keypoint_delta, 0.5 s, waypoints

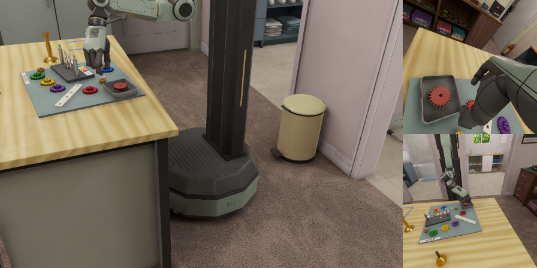R -361 581 1402, 7 100 -1, -10 0 -100, 35, tips 20 18 139, 20 93 137, 8 53 90, -14 49 80. Base. Camera 1418, 1 52 85, 100 -2 0

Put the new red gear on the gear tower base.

R446531497504500485494499510t502509489i502491493m500500500r500500500 B500500500
